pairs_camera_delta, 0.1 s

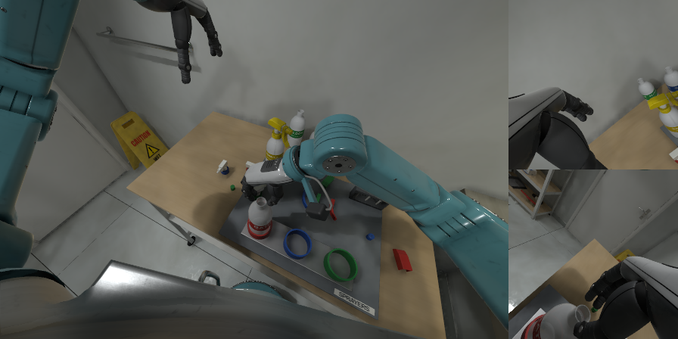R 17 70 410, -1 65 76, -92 -31 25, 31, tips 14 23 125, 21 69 126, 3 69 125. L -109 -225 356, 5 55 84, -40 78 -48, 96, tips 15 12 123, 21 -106 124, 4 -106 125. Base. Camera 1397, 0 -62 -78

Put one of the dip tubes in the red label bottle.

R: position x=+0 y=-8 z=-11 grip=+15 thumb thumb_x=+1 thumb_y=-8 thumb_z=+0 index index_x=+0 index_y=+8 index_z=+0 middle middle_x=+0 middle_y=+8 middle_z=+0 | L: position x=+0 y=+0 z=+0 | base forward=+0 left=+0 turn_left=+0.0
